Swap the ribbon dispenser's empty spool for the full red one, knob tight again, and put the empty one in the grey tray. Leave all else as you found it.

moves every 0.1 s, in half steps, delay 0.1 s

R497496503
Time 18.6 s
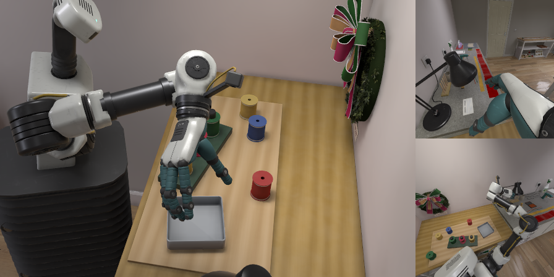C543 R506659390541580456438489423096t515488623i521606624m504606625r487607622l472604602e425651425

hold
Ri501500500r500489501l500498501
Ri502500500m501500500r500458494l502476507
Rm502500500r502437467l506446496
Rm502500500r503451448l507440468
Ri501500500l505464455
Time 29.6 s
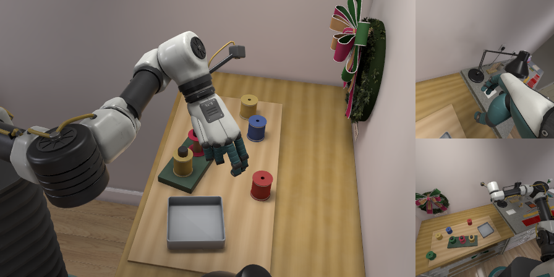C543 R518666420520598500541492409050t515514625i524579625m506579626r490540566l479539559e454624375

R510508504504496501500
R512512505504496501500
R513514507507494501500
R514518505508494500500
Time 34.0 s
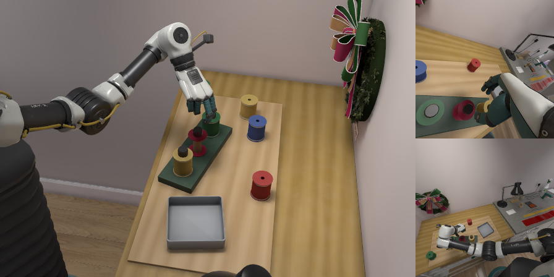C543 R503716517500600500560500420050t515514625i524579625m506579626r490540566l479539559e431691486

hold
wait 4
R494498497
R493498496
hold
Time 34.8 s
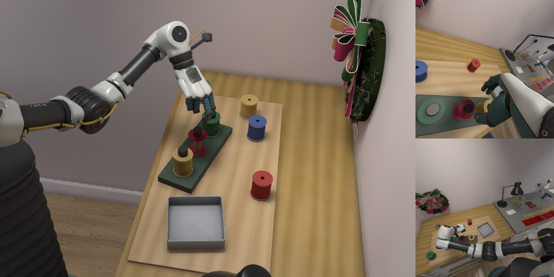C543 R503715517500600500560500420050t515514625i524579625m506579626r490540566l479539559e431691486

hold
hold
R497508503500506500500t500506500i500495500m500494500
R497520503500512500500
R496534504500518500500t500501499i500499500m500499499
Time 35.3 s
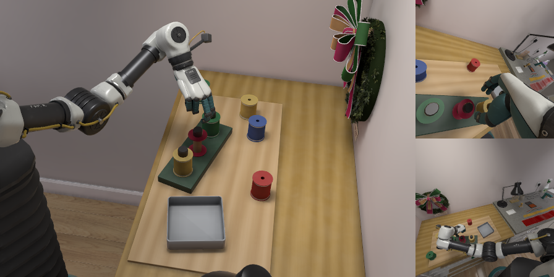C543 R502716517500600500559500419047t515516625i524578625m506578626r490540566l479539559e431691486

R497542506500522500500t501510498i500496499m500496498r500500499l500500499
R496544507500522500500t501500500i499500500m500499500r500499500l500500501
R496540504500518500500t501509499i499495500m500495500r500500499l500500499
R494532503500512500500t500497501i500500501m500501501r500500501l500500501
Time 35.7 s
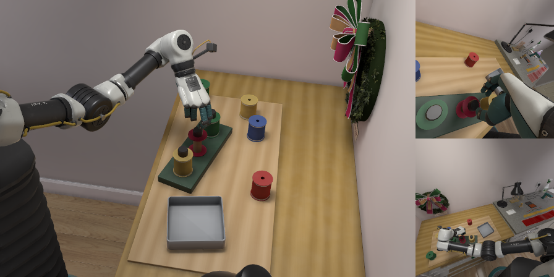C543 R502725518500600500547500412035t515523624i524573625m506572624r490540566l479539559e432688487

R496526502501508499500
R496522502
R497520500500502500500
R497518500
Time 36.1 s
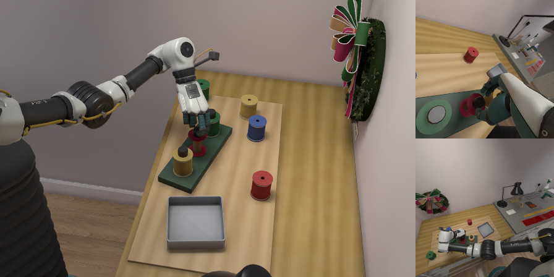C543 R502730519500600500542500409037t515521625i523573626m506573625r490540566l478539560e433687487

R497512500t500507500i500494500m500494500
R497508500t500511500m500489500
Rt500506500i500493500m500495500
Rt500500499i500493500m500494500
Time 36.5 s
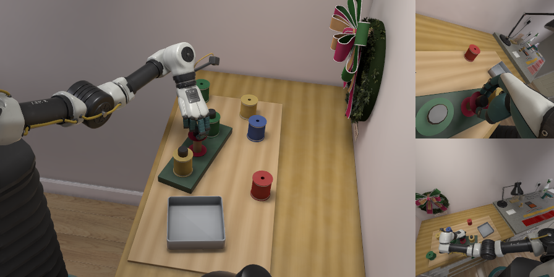C543 R502735519500600500541500409027t515526625i524569626m506568626r490540567l478539560e433687487

Rt501510498i500495499m500495498r500500499l500500499
Rt503527491i498489496m500487495r500500497l500500497
Rt504539483i498484493m499483491l501500497
Rt503531488i498488496m499486494r500500497l501501497
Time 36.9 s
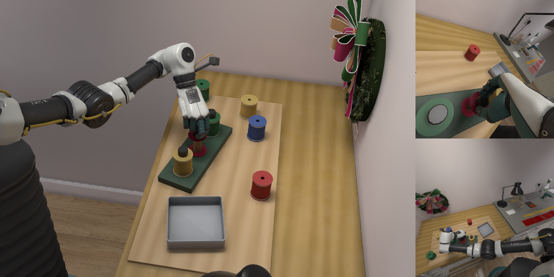C543 R502735519500600500541500409022t515527625i524564625m506565626r490540565l478539559e433687487

Rt503529489i498488496m500487494r500500497l501501497
Rt502528489r500500497
Rt502526490i498488496r500500497l500500498
Rt502527490r500500497l500500498
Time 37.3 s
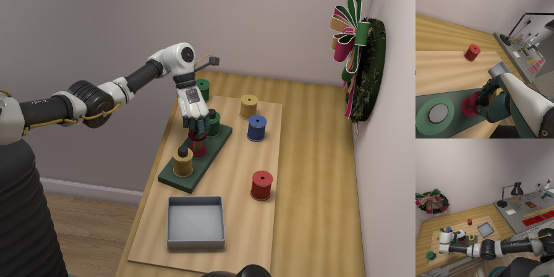C543 R502735519500600500541500409021t515529624i524564625m506565625r490540561l479540555e433687487

R497496500500488500500t502526490i498489496m499488494l500500498
R497496500500466500500t502524492i499490497m499489495r500501497l500501498
R496496499501438499500t502525491m500488495
R499494499501414499500t501530488i498486495m500486494l500501499
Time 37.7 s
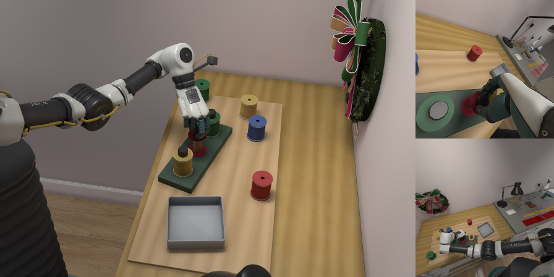C543 R502735519499600500549500413021t516529624i523565625m505565625r491540558l479541552e431690486

R499494499501400499500t501536484i498482493m500483492r499501499l500501499
R500496500499392499500t500537483
R497494500499388499500t500536484i498483494r499502499
R499494499499386499500t501535485i497485495m500484493
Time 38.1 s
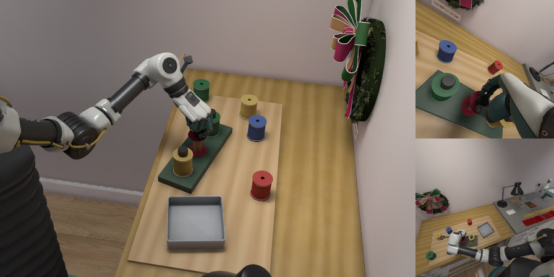C543 R502735519499600501591501459020t516529624i525564625m505564625r490542556l478542551e421707477

R499494499501386499500t503535484
R499494499501386499500t502534485m500484493
R499494499501386499500t502532486i497486495m500485493
R500494500500386500500t502530487
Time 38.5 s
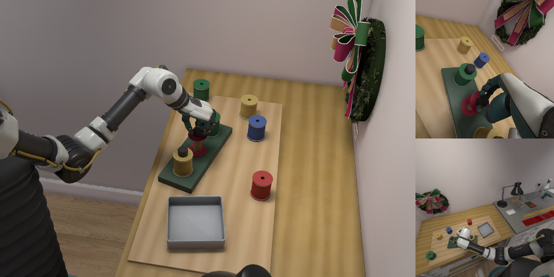C543 R502735519500600500594500535020t515529624i524564625m506565625r490543556l478542551e420716465

R500494500500384500500t502530488i498486495m500486494
R500494500500384500500
R499494501501386501500t500519494i499492497m500491496
R499494501501386501500t500503500i499499500m500498500
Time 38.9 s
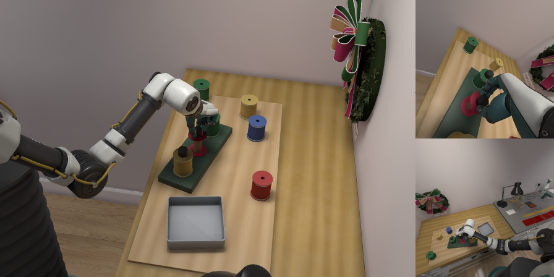C543 R502735519501600499543500590021t516529624i524564625m506565625r490543556l478542551e433715454

R499494501501388501500t500499500i499501500m499500500
R499494501500394503500t500501500i499500500
R497496500499400501500t499501500i499500500m500501500
R497494500500414503500t498499499i500502500m500503500
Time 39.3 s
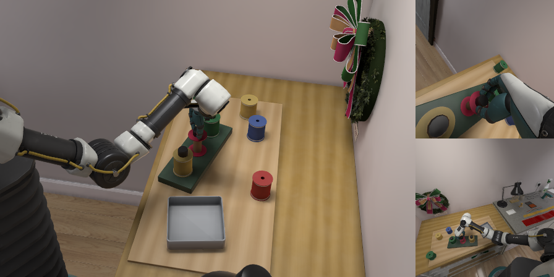C543 R502735519501600500469500595025t517526625i524566625m505566625r490543556l478542551e447703456

R494494500500430503500t498494499i500507500m501508500r500499502l500499501
R493494499500460503500t498493499i500508500m501506500r500498506l501498505
R494496497500488500500t499496500i500504500m501503500r500499505l500499503
R496496496500520500500i500499500l501499505
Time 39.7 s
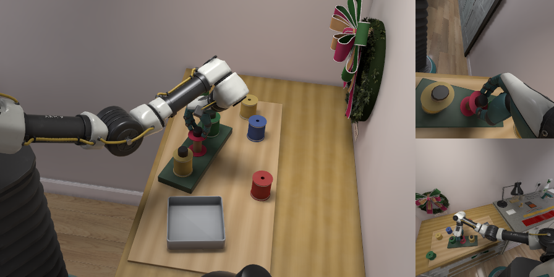C543 R502735519500600500430500572033t516523624i524571625m506571625r490542557l478541552e454688465

R497496497500548500500t500501501r500500502l500499504
R496496499500572500500r500500502
R494496500500588500500t500501500r500500502
R494496500500600500500r500500502l501500501
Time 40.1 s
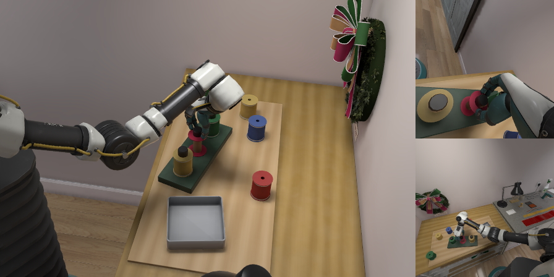C543 R502734519500600500444500583037t515521625i524572625m507573625r490541562l478539558e450698459

R496496502500608500500r500500502l501500501
R496498502500612500500
R496498502500614500500r500499501
R497496500500614500500r500499501
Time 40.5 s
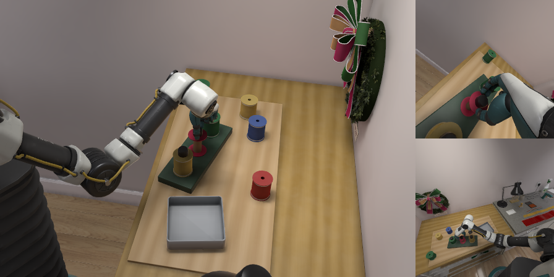C543 R502734519500600500519500598036t515521624i524572625m507573625r490541565l479539559e438712453

R497496500500612500500
R497496500500612500500
R496498502499612499500
R497498503497612500500
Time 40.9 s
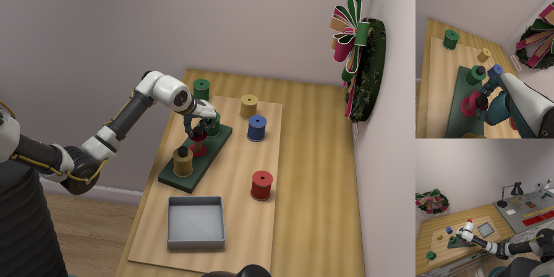C543 R502734519499600501582500557036t515521624i524572625m507573625r490540566l479539559e424717461

R497498503497614500500
R499496501497614500500
R497496503497612500500
R496496502497610500500
